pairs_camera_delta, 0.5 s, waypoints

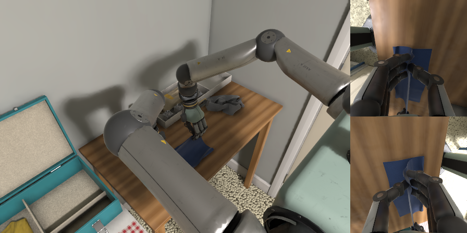R 88 76 1081, 18 82 55, 68 30 -67, 0, tips 0 -7 142, 23 4 145, 0 9 146, -23 5 145. L -58 187 971, 17 81 57, -69 -31 65, 0, tips 0 6 142, 23 -5 145, 0 -10 146, -23 -6 145. Base. Camera 886, -3 -72 -69

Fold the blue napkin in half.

R: position x=-11 y=+13 z=+28 rotation rx=-2.1 ry=+1.4 rz=-1.6 thumb thumb_x=+0 thumb_y=+1 thumb_z=-1 index index_x=+0 index_y=+0 index_z=+0 middle middle_x=+0 middle_y=-4 middle_z=-1 ring ring_x=+0 ring_y=+0 ring_z=+0 | L: position x=-10 y=+12 z=+28 rotation rx=-2.0 ry=+1.5 rz=-1.5 thumb thumb_x=+0 thumb_y=-4 thumb_z=-1 index index_x=+0 index_y=-1 index_z=+0 middle middle_x=+0 middle_y=+4 middle_z=-2 ring ring_x=+0 ring_y=+0 ring_z=+0 | base forward=+0 left=+0 turn_left=+0.0
